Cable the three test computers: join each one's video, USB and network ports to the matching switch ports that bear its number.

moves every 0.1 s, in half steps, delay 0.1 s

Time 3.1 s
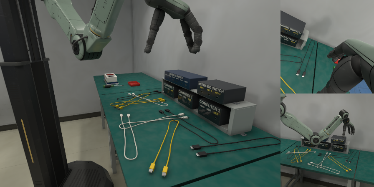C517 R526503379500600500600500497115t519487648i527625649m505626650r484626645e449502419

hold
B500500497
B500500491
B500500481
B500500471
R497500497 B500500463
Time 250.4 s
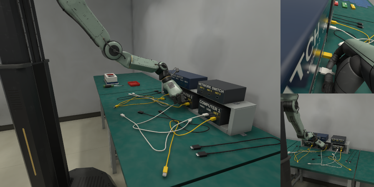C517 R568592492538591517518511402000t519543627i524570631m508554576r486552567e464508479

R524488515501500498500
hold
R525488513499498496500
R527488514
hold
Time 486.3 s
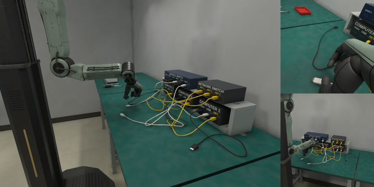C517 R484587500469593520559503580012t522534629i523578631m508552589r487549579e401527461

R512528491
hold
R500502500
hold
hold
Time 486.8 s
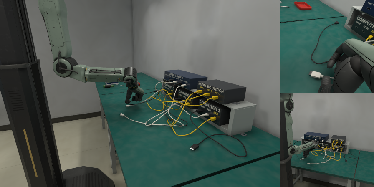C517 R486592498469593518559504581012t522534629i523578631m508552589r487549579e405527461

R496506505498496495500
R490514511495492492500
R482524515491490488500
R479532516491488484500
R484532513494492487500
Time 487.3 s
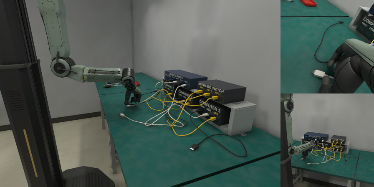C517 R483597500475596512554504584012t522534629i523578631m508552589r487549579e402527461

R493530506496496494500
R499526502
R502518501
hold
Rt500501500
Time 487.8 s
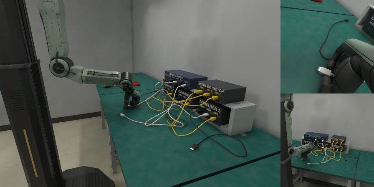C517 R482603502479597509551504586012t522534629i524578630m508552589r487549579e400527461

Rt500501499i500499500
R499504497500500500500t500503498i500497499m500500498r500500498
R499504497t500505498i500495498m500500496r500500496
Rt500499501i500501501m500500501r500500501
hold
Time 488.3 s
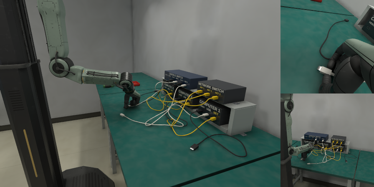C517 R482603502479597509551503586006t522538627i524574628m508552586r487549577e400527461

Ri499505503
Rt500497501
Rt500501501i500500502
Rt500504500i500497501
Ri500496501
Rt500503500i500496500
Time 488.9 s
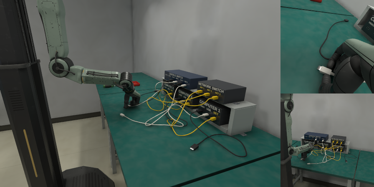C517 R482603502480597509551503586006t523538628i524575630m508552590r487549580e400527461

Rt500502500i500496500
Rt500497500i501496500
Rt500504498i501494498m500500499r500500499
Rt502515493i503485493m500500496r500500497
R498504499t503525487i504479487r500500496
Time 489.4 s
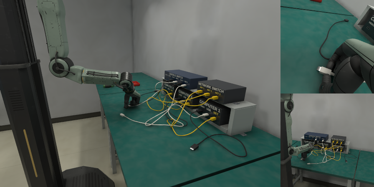C517 R482603502479597509551503586003t523539628i525570629m508552589r487549579e400527461

Rt503525486i504478486m500500496
Ri504477486m500500496r500500497
Rt504525486m500500496r500500497
Rm500500496r500500497
Rm500500496r500501497
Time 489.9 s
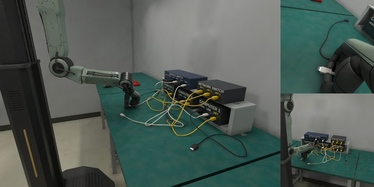C517 R482603502479597509551503586000t522542627i525569629m508552582r487549573e400527461

hold
Rm500500497r500501497
hold
Rm500501498r500501497
hold
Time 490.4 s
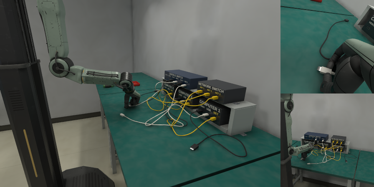C517 R482603502479597509551503586000t522542627i525569629m508553577r487550569e400527461

R498496499t504523488i505479488m500501499r500502498
R498478499t503519490i503482490
R502458507500508500500t502516492i503485492m500501499
R505446521499526502500t502512494i502488494m500501498r500501498
R508446535496542505500t502507497i500492497m500501497
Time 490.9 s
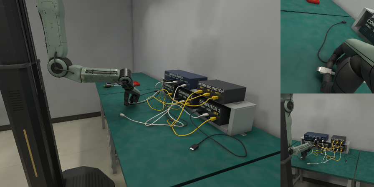C517 R482597503480597510556504583001t521541628i525570630m508554575r486552567e398527461

R512460538498546506500m500500499r500500499
R513472539501546504500t502509497i502491496r500500501
R512482536501546503500t501510495i502490494m500499502
R513486535501544503500t502511495i502489494
R512488532501544503500t502512495r500499501
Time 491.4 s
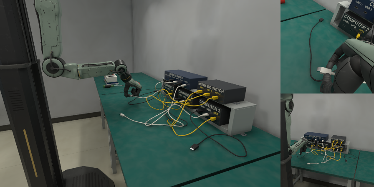C517 R486588513481597517585508552002t522541628i524570630m508554575r486553566e392526458

R510490531503544503500i502489494
R508492531506544502500t502511495
R509494529506544500500
R506496525506542500500
R504498523510542497500
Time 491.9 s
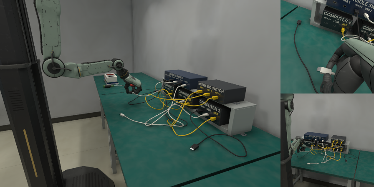C517 R489585522488596527599509513002t522541628i524570630m508554575r487552567e392526455

R503500522510542495500
R501502522510540495500
R503504520509538493500
R502506518510534491500
R500506513507528492500t502510496i502490495
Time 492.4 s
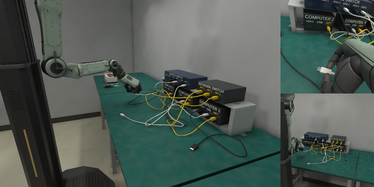C517 R490586528506593537597504475002t522541628i524570630m508554575r487552567e393526452

R499504508504518495500t502509497i502491496
Rt501505498i501494497
hold
Ri501494497
Rt501506498
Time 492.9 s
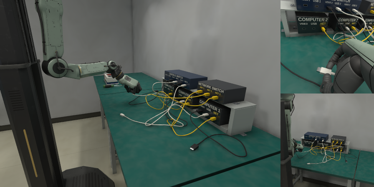C517 R490586530513591538594502465003t522540628i524570631m508554575r486552567e395526452

hold
hold
R501500498 B502500501
B511500501
B524500500
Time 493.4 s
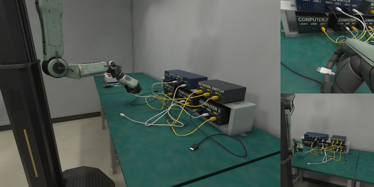C517 R491586530513591538594501465003t521540628i525570631m508554575r486552567e395526452

R506502502500502500500 B537500499
B544500500
B545500500
B539500500
R494498498 B528500500
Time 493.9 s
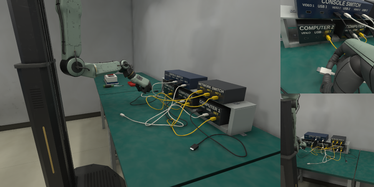C517 R512587537513591538593502464003t521540628i525570631m508554575r486552567e414526458

B513500500
hold
hold
hold
hold
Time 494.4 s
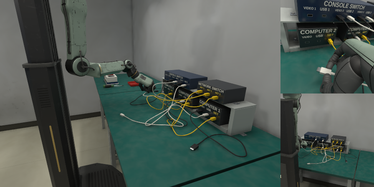C517 R516586538513591538593501464003t521540628i525570631m508554575r486552567e421526461

hold
hold
hold
hold
hold
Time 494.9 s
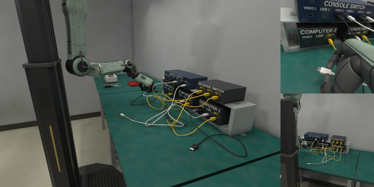C517 R516586538513591538593501464003t521540628i525570631m508554575r486552567e421526461

R510502502500510500500
R520504503500524500500
R530506507500536500500
R535508509500546500500
R540508508498550499500t501508497i501493496
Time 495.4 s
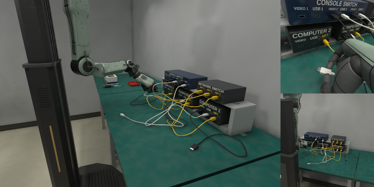C517 R522587539521591535584501445003t521540628i525570631m508554575r486552567e426527465

R542508509498550499500t501509497i501492496
R542506509500550500500t502510496i502490495
R542506509500550500500t502511496i502489495
R542508507497550501500t502512495i502488494
R545510504497550501500
